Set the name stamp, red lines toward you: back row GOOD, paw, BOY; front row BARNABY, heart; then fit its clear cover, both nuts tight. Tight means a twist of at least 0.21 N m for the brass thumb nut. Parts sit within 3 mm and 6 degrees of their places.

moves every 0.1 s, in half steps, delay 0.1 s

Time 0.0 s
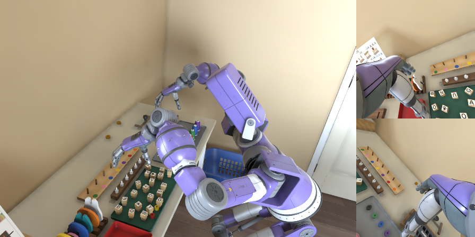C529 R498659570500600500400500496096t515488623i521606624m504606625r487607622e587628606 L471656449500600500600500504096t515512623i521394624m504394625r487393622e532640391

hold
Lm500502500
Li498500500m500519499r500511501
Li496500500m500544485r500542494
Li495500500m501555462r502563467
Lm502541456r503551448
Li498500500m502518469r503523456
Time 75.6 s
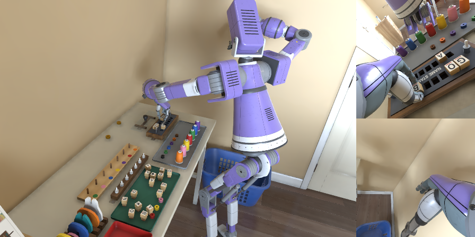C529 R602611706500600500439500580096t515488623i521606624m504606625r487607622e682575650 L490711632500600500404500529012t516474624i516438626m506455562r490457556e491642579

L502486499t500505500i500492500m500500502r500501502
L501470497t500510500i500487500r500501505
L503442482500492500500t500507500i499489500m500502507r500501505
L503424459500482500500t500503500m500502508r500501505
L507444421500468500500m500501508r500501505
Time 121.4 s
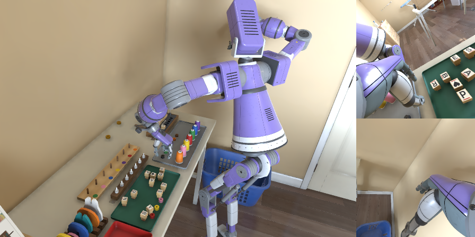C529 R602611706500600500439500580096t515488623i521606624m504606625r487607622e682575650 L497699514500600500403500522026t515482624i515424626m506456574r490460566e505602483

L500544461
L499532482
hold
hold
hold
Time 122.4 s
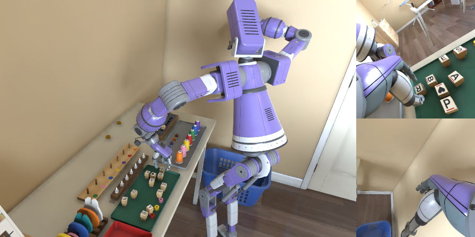C529 R602611706500600500439500580096t515488623i521606624m504606625r487607622e682575650 L497709507500600500402500522021t515479624i515429626m506456574r490460566e504604484

L500514500t500496500i500506500
Lt500496500
Lt500496500i500505500
Lt500495500i501506500
Lt500495500i501506500
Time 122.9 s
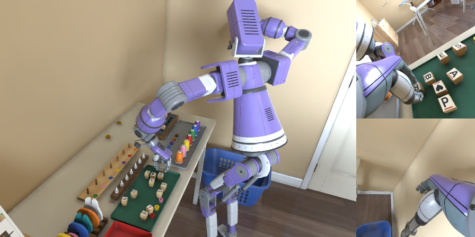C529 R602611706500600500439500580096t515488623i521606624m504606625r487607622e682575650 L497712507500600500402500522011t515473625i515437626m506456574r490460566e502605485

Lt500497499i500503499
Lt500491497i501509496m500500498r500500498
Lt501485495i502515494m500500497r500500497
Lt502482495i503516494m500500497
Lm500500497r500500497
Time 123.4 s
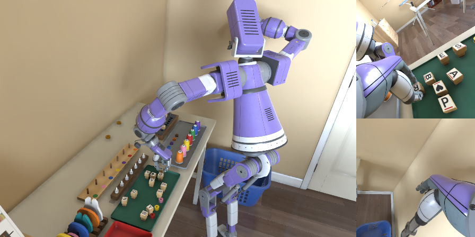C529 R602611706500600500439500580096t515488623i521606624m504606625r487607622e682575650 L497712507500600500402500522008t515471624i516440625m506456572r490460564e502605485

L500496500m500500497r500500497
L500474500i502516494m500500497
L500446504m500500497r500500497
L501424521e539478472
L500416542m500500497r500499497
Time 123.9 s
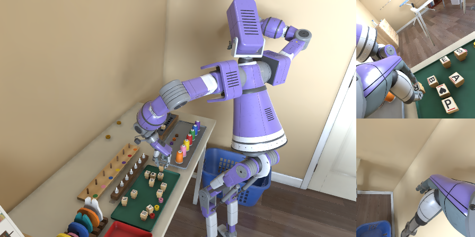C529 R602611706500600500439500580096t515488623i521606624m504606625r487607622e682575650 L497704508500600500402500522008t515471624i516440625m507456568r490460560e505602483

L498434578500502500500
L496460607499504498500m500500497r500499498
L497484620501504497500
L498496625502504499500m500499498r500499499
L500500624
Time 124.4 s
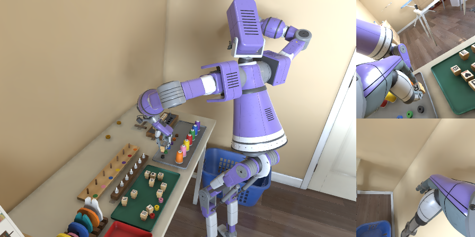C529 R602611706500600500439500580096t515488623i521606624m504606625r487607622e682575650 L496692531500600500403500524008t515471624i516440625m507456564r490458557e501604486

L498500625500504500500
L498500625
L498500622502502499500
L498500622503504501500
L497500620e457526600
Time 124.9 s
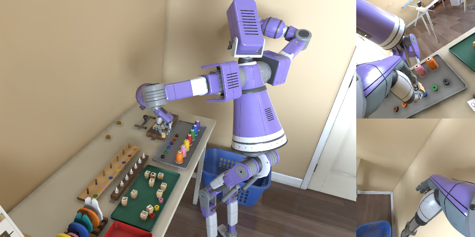C529 R602611706500600500439500580096t515488623i521606624m504606625r487607622e682575650 L495692563501600500404501527009t515471624i516440625m507455563r490458556e485615506

L500500624501504502500e464524610
L497498623e472522612
L500500621500504500500
L498504618
L498516606502502499500
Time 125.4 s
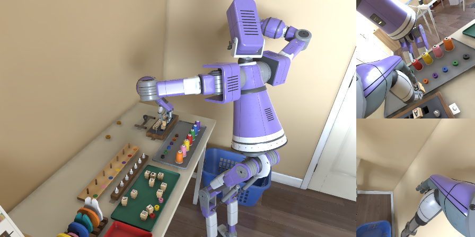C529 R602611706500600500439500580096t515488623i521606624m504606625r487607622e681575650 L495692595500600499405500530009t515471624i516440625m507455563r490458556e476622534

L498532585502502499500
L500532558
L500526535
L499534514
L499546503501500502500
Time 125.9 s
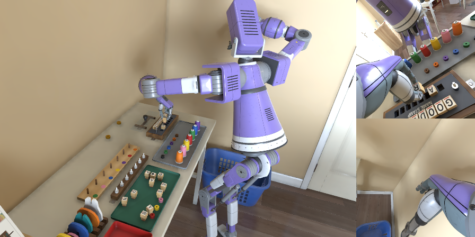C529 R602611706500600500439500580096t515488623i521606624m504606625r487607622e682575650 L494699612501600500405501531009t515471624i516440625m507455563r490458556e477627555

L499538498
hold
hold
hold
L500502500
L501504502500498500500
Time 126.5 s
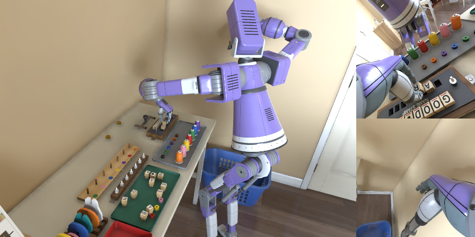C529 R602611706500600500439500580096t515488623i521606624m504606625r487607622e682575650 L494705612500600500405500531009t515471624i516440625m507455563r490458556e478630556

L503506501
L502508499500498500500
L500510500
L500510500
L500510500
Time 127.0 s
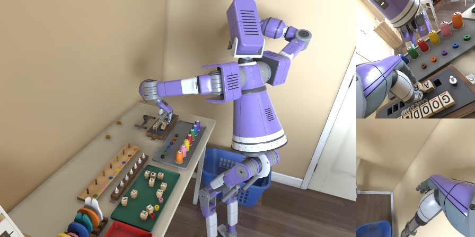C529 R602611706500600500439500580096t515488623i521606624m504606625r487607622e682575650 L494706612500600500405500530009t515471624i516440625m507455563r490458556e478631556

L500510500
L500510500
L500510500
L500510500
L500510500
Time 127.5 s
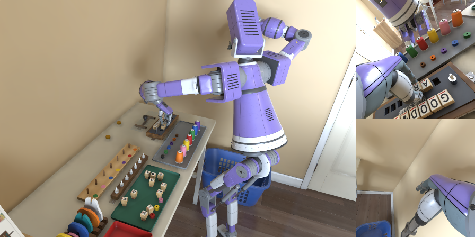C529 R602611706500600500439500580096t515488623i521606624m504606625r487607622e682575650 L494709612500600500405500530009t515471624i516440625m507455563r490458556e479632557

L500508500
hold
hold
hold
Lt501491498i501508498
L500502500t500499500i500501500
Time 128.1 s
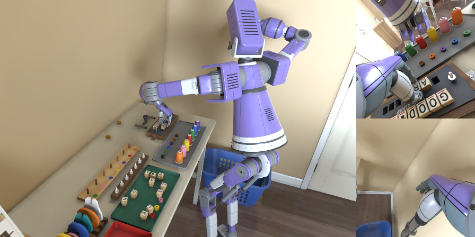C529 R602611706500600500439500580096t515488623i521606624m504606625r487607622e682575650 L495711612500600500405500530009t515471624i516439625m507455563r490458556e479633557

L500500500t500501500i500499500
Lt500502500i500499500
L500498500t500502500i500498500
L502496499t500502500i500498500
L503486498t500507500i500490500m500502503r500501504
L504472495500496500500t500508500i500489500m500500504r500502506
L501444478500484500500t500506500m500501507r500502506
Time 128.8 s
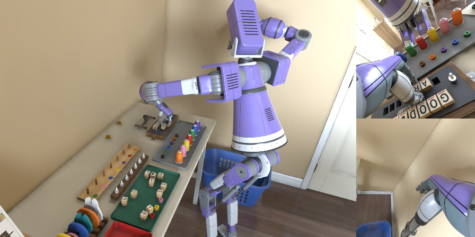C529 R602611706500600500439500580096t515488623i521606624m504606625r487607622e682575650 L495709612500600500405500530016t515476624i515434625m507455564r490458557e479633557

L498424454500466500500m500500506r500501505
L492442416500438500500m499500505r500500504
L491478384500414500500m499500504
L490500371501406497500
L489500369501402497500
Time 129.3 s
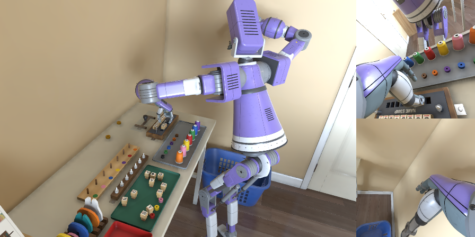C529 R602611706500600500439500580096t515488623i521606624m504606625r487607622e682576650 L494697596499600500401499489026t515482624i515425625m506456573r490460565e477624529

L490500371499402498500
L489500369500402500500
L489500369500404500500e602420378
L487500370500404500500e611430397
L488500372502404499500e616442414
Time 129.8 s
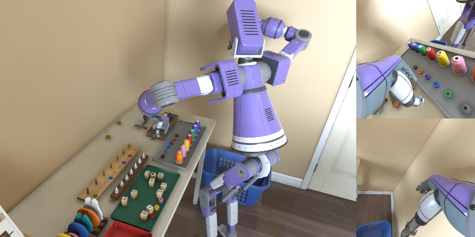C529 R602611706500600500439500580096t515488623i521606624m504606625r487607622e682575650 L492697561500600500446500416026t515482624i515425625m506456574r490460566e498605489

L487500370500404500500e621452430
L489500369500402500500e627466440
L488500367498400501500e627476452
L490500371500404500500
L488500372500404500500
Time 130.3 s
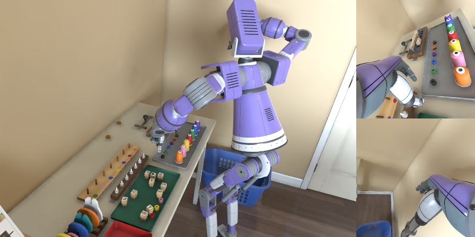C529 R602611706500600500439500580096t515488623i521606624m504606625r487607622e682575650 L489697528500600500531500405026t515482624i515425625m506456574r490460566e530594471

L489500369498402501500
L491502375497408499500
L492512389497418499500
L490526410500434500500
L493540437500452500500
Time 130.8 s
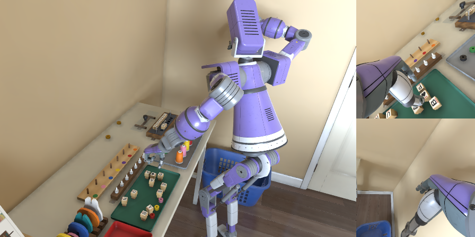C529 R602611706500600500439500580096t515488623i521606624m504606625r487607622e682575650 L487698496500600500591500459026t515482624i515425625m506456574r490460566e549590469

L496544465498474501500
L498530485498488501500
hold
hold
hold
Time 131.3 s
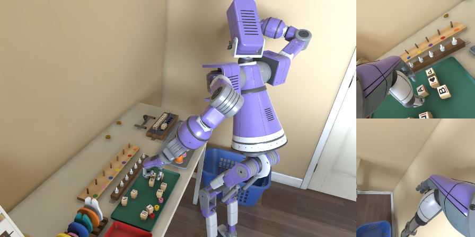C529 R602611706500600500439500580096t515488623i521606624m504606625r487607622e682575650 L486706486500600501599500483026t515482624i515425625m506456574r490460566e550597467

hold
L498514501t500497500i499503500
L499528503t500495500i499505500
L499532503t500495500i500505500
L500526500t500495500i500506500
L500514500t500496500i500506500
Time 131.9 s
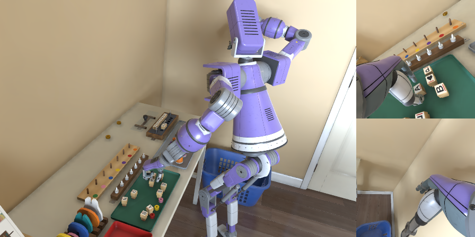C529 R602611706500600500439500580096t515488623i521606624m504606625r487607622e682575650 L486710486500600501599500483020t515478624i515429626m506456574r490460566e549601467

Lt500496500i500506500
Lt500496500i500506500
Lt500495500i500506500
Lt500495500i501506500
Lt500498499i500504499
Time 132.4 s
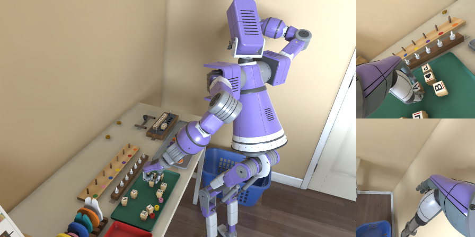C529 R602611706500600500439500580096t515488623i521606624m504606625r487607622e682575650 L486712486500600500599500483010t515472625i515437626m506456574r490460566e549603466

Lt501491497i502510496m500500498r500500499
Lt501485495i502516494m500500497r500500497
Lt502482495i503516494
Lm500500497r500500497
L500496500m500500497r500500497
